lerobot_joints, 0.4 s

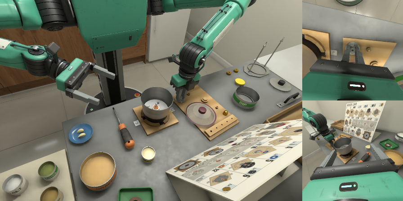R joints 128 72 -136 139 3 -13 -90, 507 -167 183, 63 73 -26, 76 -65 0, 110. L joints 111 35 -120 112 100 -67 71, 525 147 25, 0 -1 -100, 0 100 -1, 17. Torso joints 540. Base. Camera 906 -230 550, -58 35 -74, 46 89 6
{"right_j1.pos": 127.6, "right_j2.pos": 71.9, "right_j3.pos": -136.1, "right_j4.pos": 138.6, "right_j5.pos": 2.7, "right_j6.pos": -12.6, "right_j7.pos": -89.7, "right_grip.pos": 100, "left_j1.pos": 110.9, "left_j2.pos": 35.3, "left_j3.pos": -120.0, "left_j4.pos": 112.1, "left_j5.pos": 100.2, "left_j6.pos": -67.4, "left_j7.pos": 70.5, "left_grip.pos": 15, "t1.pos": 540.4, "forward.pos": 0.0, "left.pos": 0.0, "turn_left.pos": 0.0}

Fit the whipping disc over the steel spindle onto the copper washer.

{"right_j1.pos": 127.2, "right_j2.pos": 72.0, "right_j3.pos": -135.9, "right_j4.pos": 138.6, "right_j5.pos": 2.4, "right_j6.pos": -12.7, "right_j7.pos": -89.6, "right_grip.pos": 100, "left_j1.pos": 115.5, "left_j2.pos": 36.1, "left_j3.pos": -117.5, "left_j4.pos": 112.1, "left_j5.pos": 105.4, "left_j6.pos": -71.6, "left_j7.pos": 68.8, "left_grip.pos": 10, "t1.pos": 541.6, "forward.pos": 0.0, "left.pos": 0.0, "turn_left.pos": 0.0}
